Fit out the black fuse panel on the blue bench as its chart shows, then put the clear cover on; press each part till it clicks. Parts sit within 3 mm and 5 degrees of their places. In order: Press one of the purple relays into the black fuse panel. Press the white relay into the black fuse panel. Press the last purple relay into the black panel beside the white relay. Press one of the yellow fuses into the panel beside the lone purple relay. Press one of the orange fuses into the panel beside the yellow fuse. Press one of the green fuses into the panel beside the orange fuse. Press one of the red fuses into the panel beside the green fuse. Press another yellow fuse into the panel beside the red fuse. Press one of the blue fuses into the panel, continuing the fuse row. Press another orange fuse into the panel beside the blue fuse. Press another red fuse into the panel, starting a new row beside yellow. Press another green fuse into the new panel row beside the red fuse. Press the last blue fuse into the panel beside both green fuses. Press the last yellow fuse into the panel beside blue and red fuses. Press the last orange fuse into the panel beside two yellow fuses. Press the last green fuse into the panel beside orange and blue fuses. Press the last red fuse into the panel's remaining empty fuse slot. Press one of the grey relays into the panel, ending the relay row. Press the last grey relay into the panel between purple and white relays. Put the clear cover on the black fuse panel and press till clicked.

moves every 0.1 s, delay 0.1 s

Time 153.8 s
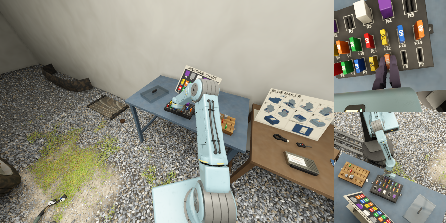C543 R531664434528582550586501449008e538564356 E488543

R501516500
hold
R501510500
R501504500
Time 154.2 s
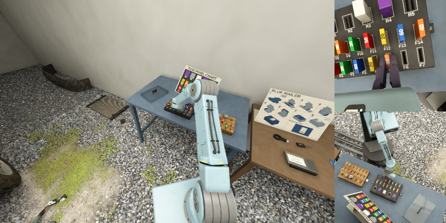C543 R531665435528582550586501449008e538565357 E488543

R501500500
R500497500
hold
hold
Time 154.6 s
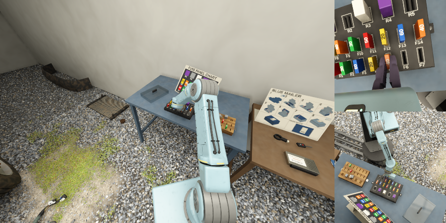C543 R531665434528582549586501449008e538564355 E488543

R500497500500500500511
hold
hold
hold
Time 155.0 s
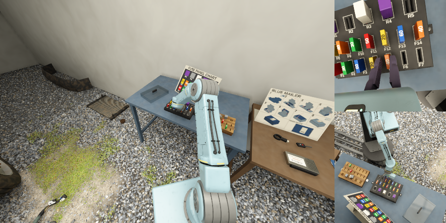C543 R531664434528582549586501449019e538564355 E488543

R500499499
R501490499
R504481498
R510478494
R517482489
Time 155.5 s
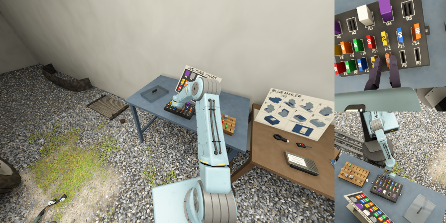C543 R532660434528582549586501449019e539561353 E488543

R529489484
R539495479
R544499475
R544500473e523486484
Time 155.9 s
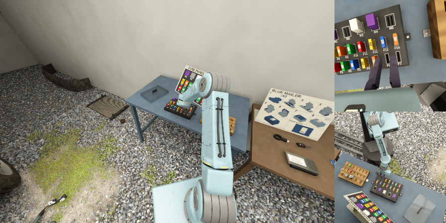C543 R544654427528582549586501449019e545553347 E489543

R545500473e525487484
R546500473e525489484
R546500474
R547501473
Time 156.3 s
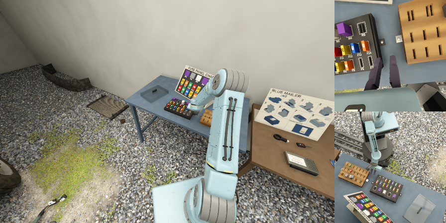C543 R563654415528582549586501449019e555548341 E488543

R546501473
R546501473
R546500474
R545500474
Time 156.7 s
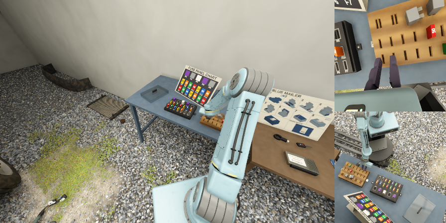C543 R583654404528582549586501449019e568545333 E488543

R545500473
R544501474
R539502478
R530504483
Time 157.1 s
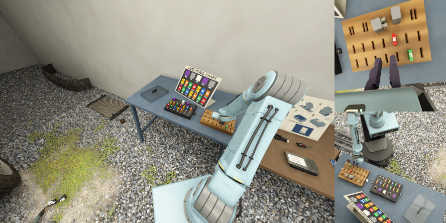C543 R603654392528582549586501449019e582544323 E489543

R520508489
R512510493
R505509498
R501506499
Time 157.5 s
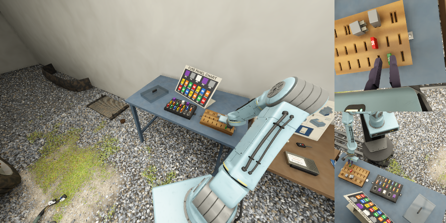C543 R612657387528582549586501449019e591546318 E488543

hold
R500501500
hold
hold
hold
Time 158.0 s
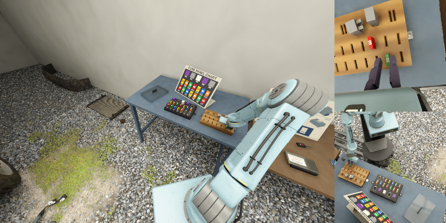C543 R613659387528582549586501449019e593548318 E488543

R499505500
R499511500500500499500
R500513500
R500510501
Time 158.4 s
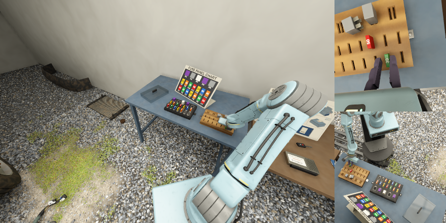C543 R613662387529582549586500449019e594550319 E488543

R499507501
R498504501
hold
R499500500
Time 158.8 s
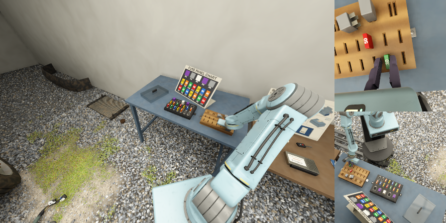C543 R612664387529582549586500449019e596552320 E488543

R500500500500500500481
hold
hold
hold
hold
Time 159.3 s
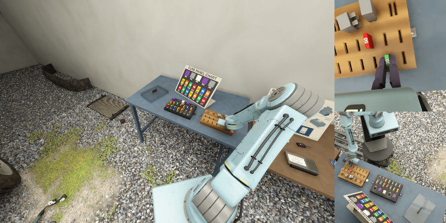C543 R612664387529582549586500449009e596552320 E488543

hold
R500499500
R500492500
R499483500
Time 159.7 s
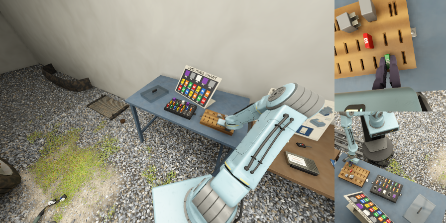C543 R612664387529582549586500449008e596552320 E488543

R496475502
R491473505
R482478511
R473487516
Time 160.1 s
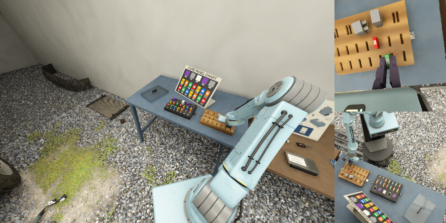C543 R610655388529582549586500449008e588545319 E488543

R463495522
R457498525
R453500527
R454500527
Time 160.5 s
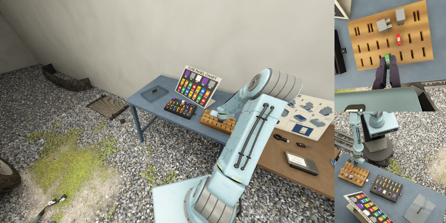C543 R596651397529582549586500449008e575542326 E488543

R454500527
R453500527
R454500526
R455500526
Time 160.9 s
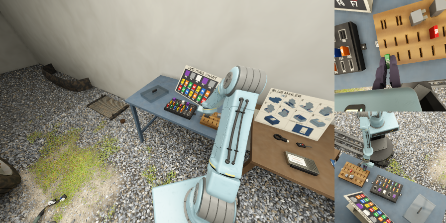C543 R575652408529582549586500449008e558544335 E488543

R454500527
R454500527
R456500526e485513515
R457501525500500501500e487514515
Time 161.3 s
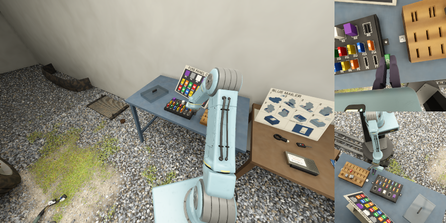C543 R556652420529582549586500449008e546548342 E488543

R465506520
R475512514
R486515509
R494515504
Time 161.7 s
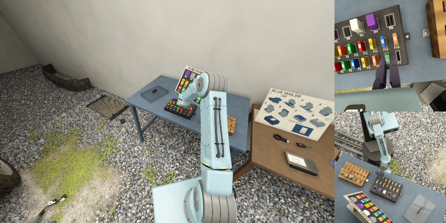C543 R540655429529583549586500449008e541554348 E489543

R498510501
R500507500
hold
R500501500
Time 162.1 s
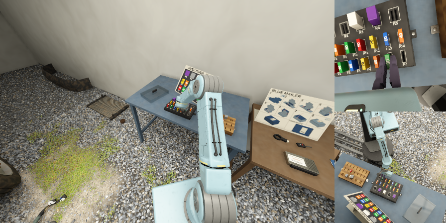C543 R539659430528582549586500449008e539558351 E488543

R500500500
hold
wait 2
R500503500
R500506500
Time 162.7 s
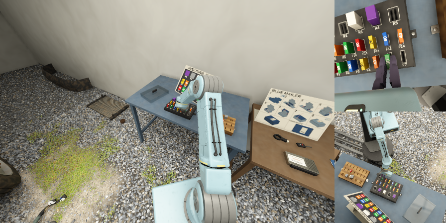C543 R539660430528582549586500449008e539558351 E488543

R500508500
R500508500
R500510500
R500512499
